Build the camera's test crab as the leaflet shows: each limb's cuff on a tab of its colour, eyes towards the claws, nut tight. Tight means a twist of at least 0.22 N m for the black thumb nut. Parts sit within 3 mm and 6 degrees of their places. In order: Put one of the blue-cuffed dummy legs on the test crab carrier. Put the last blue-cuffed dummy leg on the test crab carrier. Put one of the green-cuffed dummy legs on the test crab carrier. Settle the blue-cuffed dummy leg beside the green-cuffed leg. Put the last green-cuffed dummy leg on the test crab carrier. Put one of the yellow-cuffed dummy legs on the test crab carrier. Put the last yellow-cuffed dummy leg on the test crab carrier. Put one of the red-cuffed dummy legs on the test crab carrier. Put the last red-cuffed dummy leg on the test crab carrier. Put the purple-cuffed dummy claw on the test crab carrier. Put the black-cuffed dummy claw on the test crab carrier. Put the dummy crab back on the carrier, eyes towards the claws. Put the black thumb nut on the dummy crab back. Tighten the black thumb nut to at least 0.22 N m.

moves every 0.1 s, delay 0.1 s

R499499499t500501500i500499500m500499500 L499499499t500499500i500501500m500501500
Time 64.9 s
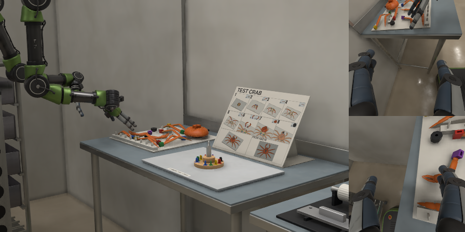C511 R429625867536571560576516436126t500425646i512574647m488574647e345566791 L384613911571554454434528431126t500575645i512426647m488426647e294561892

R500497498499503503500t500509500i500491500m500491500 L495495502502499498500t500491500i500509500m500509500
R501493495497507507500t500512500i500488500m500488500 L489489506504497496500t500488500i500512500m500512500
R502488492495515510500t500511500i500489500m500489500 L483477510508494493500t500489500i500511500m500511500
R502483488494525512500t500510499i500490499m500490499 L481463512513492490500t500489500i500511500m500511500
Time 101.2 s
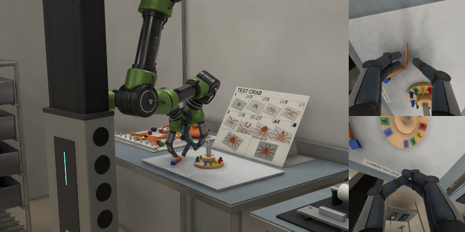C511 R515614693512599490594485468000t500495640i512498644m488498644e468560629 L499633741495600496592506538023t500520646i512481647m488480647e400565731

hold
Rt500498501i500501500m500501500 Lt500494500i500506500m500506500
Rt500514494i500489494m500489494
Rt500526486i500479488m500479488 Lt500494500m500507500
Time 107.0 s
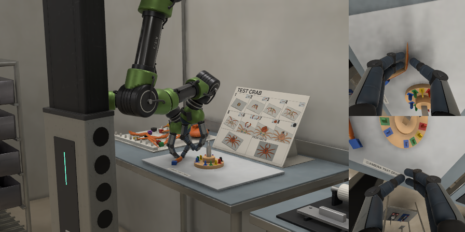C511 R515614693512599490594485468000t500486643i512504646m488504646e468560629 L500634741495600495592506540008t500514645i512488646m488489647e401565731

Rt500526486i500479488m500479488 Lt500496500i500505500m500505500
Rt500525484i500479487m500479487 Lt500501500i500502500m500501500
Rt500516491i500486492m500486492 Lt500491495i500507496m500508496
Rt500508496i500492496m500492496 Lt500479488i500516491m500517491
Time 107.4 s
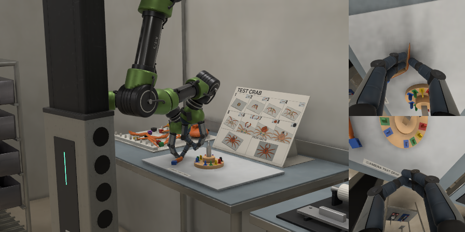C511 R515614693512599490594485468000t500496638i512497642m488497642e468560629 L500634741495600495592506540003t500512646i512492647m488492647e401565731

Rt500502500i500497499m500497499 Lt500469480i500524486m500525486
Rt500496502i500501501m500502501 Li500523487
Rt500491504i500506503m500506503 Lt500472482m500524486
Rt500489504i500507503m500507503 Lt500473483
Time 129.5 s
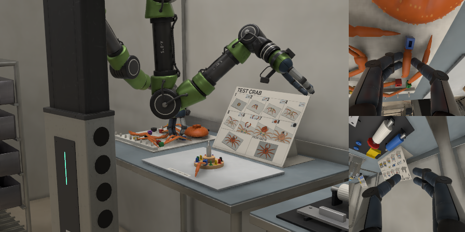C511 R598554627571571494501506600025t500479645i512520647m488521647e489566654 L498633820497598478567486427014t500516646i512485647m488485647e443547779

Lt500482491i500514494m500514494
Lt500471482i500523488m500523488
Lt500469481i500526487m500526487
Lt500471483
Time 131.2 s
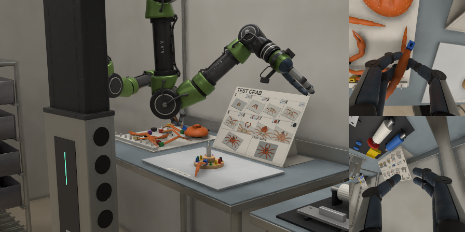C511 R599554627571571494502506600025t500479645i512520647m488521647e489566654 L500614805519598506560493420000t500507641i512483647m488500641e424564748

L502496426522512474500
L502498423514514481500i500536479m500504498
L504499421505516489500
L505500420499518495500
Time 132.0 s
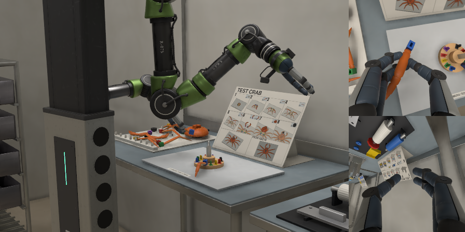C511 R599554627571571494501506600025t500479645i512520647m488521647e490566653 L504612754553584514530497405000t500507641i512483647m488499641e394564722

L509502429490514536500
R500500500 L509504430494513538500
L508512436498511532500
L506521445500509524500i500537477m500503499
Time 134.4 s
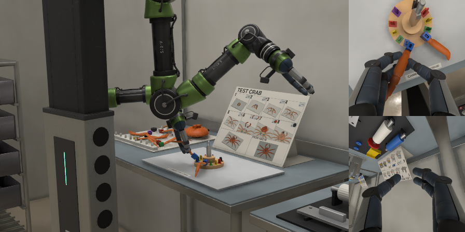C511 R598554627571571494501506600025t500479645i512520647m488521647e490566653 L507622714530595499520492402000t500506641i512483647m488501641e400565731

L498505501500492481500
L498505501501492481500
L498505501501491481500
L498505501500491482500
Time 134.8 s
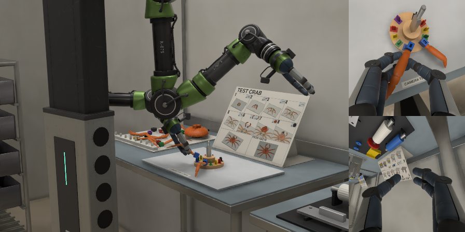C511 R599554627571571495501506600025t500479645i512520647m488521647e490566653 L507624713550587502526487404000t500506641i512483647m488500641e390563732

L497505500500492482500i500533483m500508496
L497504499500493483500
L497504499500494486500
hold
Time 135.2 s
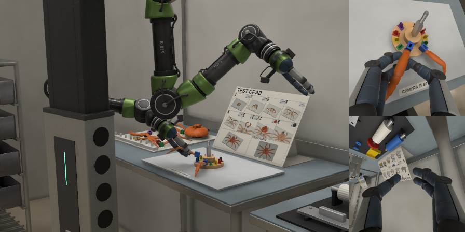C511 R599554627571571494501506600025t500479645i512520647m488521647e490566654 L507625714566575507532481407000t500506641i512482647m488501641e383561735

hold
hold
hold
L499500500
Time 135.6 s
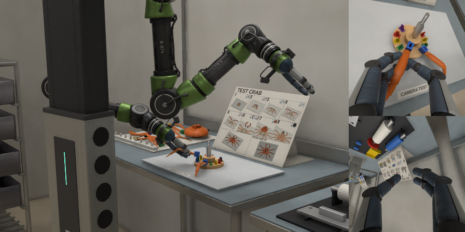C511 R599554627571571494501506600025t500479645i512520647m488521647e490566653 L507626714571570510534479408000t500506641i512482647m488500641e381561736

L499502500501500499500
L499504500502500498500
L499506499502500497500
L499507499502499497500
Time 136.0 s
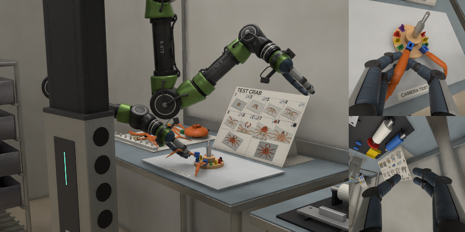C511 R599554627571571494501506600025t500479645i512520647m488521647e490566653 L507626714572569511533480408000t500506641i512482647m488500641e381561736

L499507499502499497500m500507497
L499507500
L499507500501500498500
L499507500
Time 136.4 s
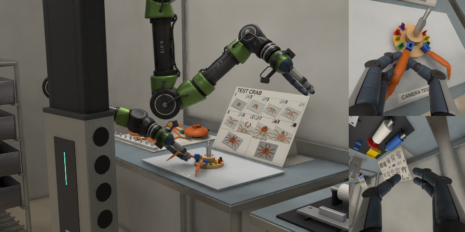C511 R599554627571571494501506600025t500479645i512520647m488521647e490566653 L507629713574567513533480408000t500506641i512482647m488500642e382561737

L499507500
L499507500
L499506501
hold
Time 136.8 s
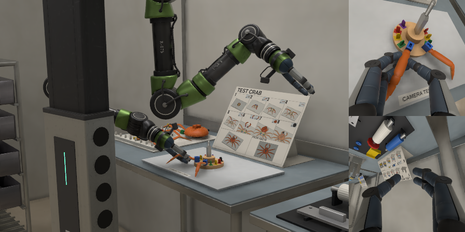C511 R599554627571571494501506600025t500479645i512520647m488521647e490566653 L507631713574566513533480408000t500506641i512482647m488500642e383561737

hold
L499501500
hold
hold
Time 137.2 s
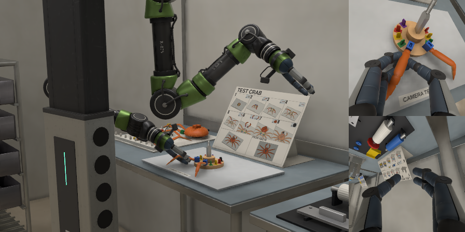C511 R599554627571571494501506600025t500479645i512520647m488521647e490566653 L507632713574566513533480408000t500506641i512483647m488500642e383561737

Lt500481489i500528487m500506497
Lt500492496i500511496m500502499
Lt500501500i500499500m500499500
Lt500502500i500498500m500498500
Lt500503500i500497500m500497500
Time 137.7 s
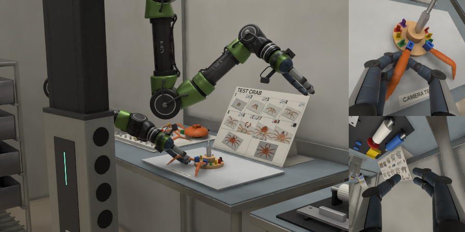C511 R599554627571571494501506600025t500479645i512520647m488521647e490566653 L507632713574566513533480408000t500507642i512481648m488499642e383561737

Lt500503500i500497500m500496500
Lt500509502i500496499m500486503
Lt500511503i500499499m500485504
Lt500508503i500501499m500487504
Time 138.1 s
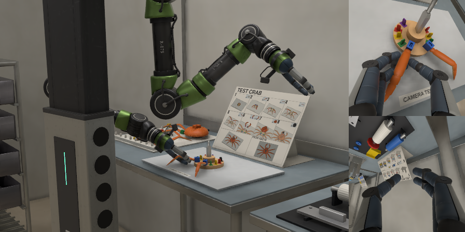C511 R599554627571571494501506600025t500479645i512520647m488521647e490566653 L507632714574566513533480408009t500512642i512478648m488494642e383561737

Lt500505502m500492502
Li500502500m500496501
hold
Lm500498501
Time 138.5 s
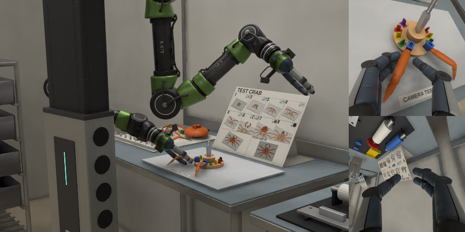C511 R599554627571571494501506600025t500479645i512520647m488521647e490566653 L507632714574566513533480408024t500521645i512479647m488481646e383561737

hold
hold
L493491500t500498500i500502500m500501500
L487481503t500492497i500507498m500506498
L484470515496497502500t500486495i500512496m500511496
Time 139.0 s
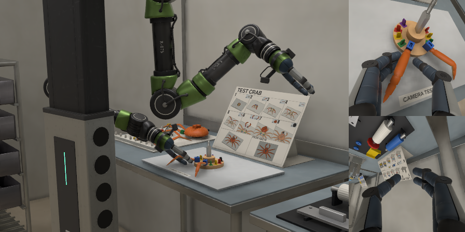C511 R599554627571571494501506600025t500479645i512520647m488521647e490566653 L507632714574566513533480408024t500521645i512480647m488480647e383561737

L485464531492494504500t500501500i500501500m500500501
L489469550488490507500t500506503i500496502m500496502
L492477563485487509500t500508503i500494502
L494487572485484509500
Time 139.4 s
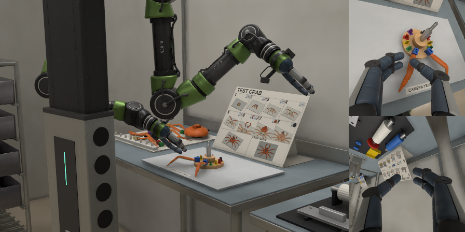C511 R599554627571571494501506600025t500479645i512520647m488521647e490566653 L502621722571570511539475411015t500516644i512485646m488484646e374558732

L496493577486481508500t500501500m500499500
L496496579489477507500
L495498580491474505500
L495499579494472503500
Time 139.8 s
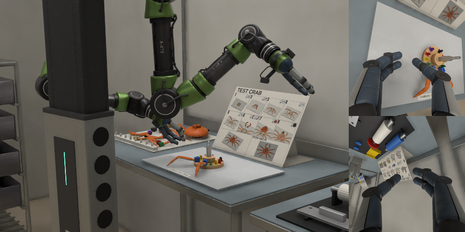C511 R599554627571571494501506600025t500479645i512520647m488521647e490566653 L500618746562578512558466426021t500520645i512482646m488482647e380559716

L494500579496470500500
L494500578496469498500
L494500578496469496500
L495500578496469494500
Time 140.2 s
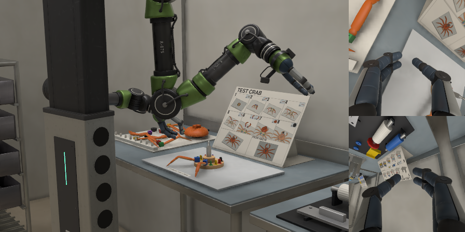C511 R599554627571571494501506600025t500479645i512520647m488521647e490566653 L498618773554580525579462451021t500520645i512482646m488482647e389561712

L495500578496469492500
L495500579495469492500
L495499579493470492500
L495499578490472495500
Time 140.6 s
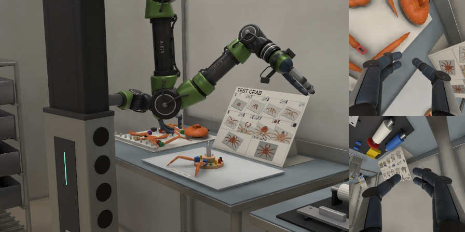C511 R599554627571571494501506600025t500479645i512520647m488521647e490566653 L496618799549578539587453483021t500520645i512482646m488482647e399564716

L495499576487474498500
L496498572484476501500
L497498568482478504500
L498498566481479507500
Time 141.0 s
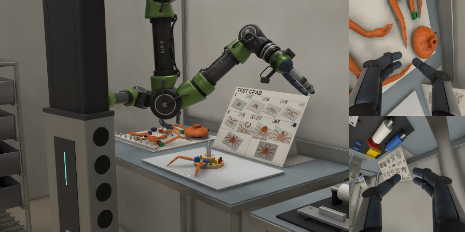C511 R599554627571571494501506600025t500479645i512520647m488521647e490566653 L494618825540582541585450516021t500520645i512482646m488482647e409566728

L497498567480479510500
L496498570479479512500
L495499573480480513500
L496501569484482511500
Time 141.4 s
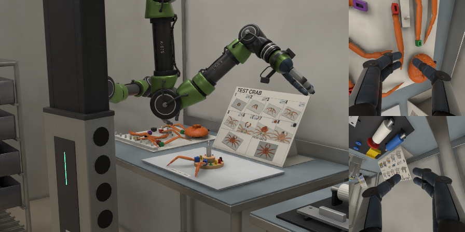C511 R599554627571571494501506600025t500479645i512520647m488521647e490566653 L493618847524593528582465546021t500520645i512482646m488482647e422564749

L496503560489486509500
L497508543494491505500
L498510528498495503500
L498509513
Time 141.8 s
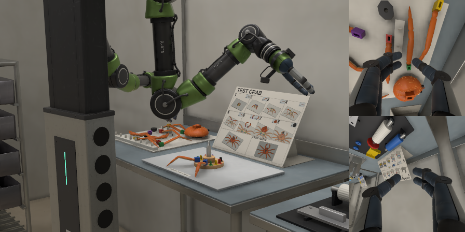C511 R599554628571571494501507600025t500479645i512520647m488521647e489566653 L491620868510598515575483564021t500520645i512482646m488482647e433554772

L499504505
hold
hold
hold
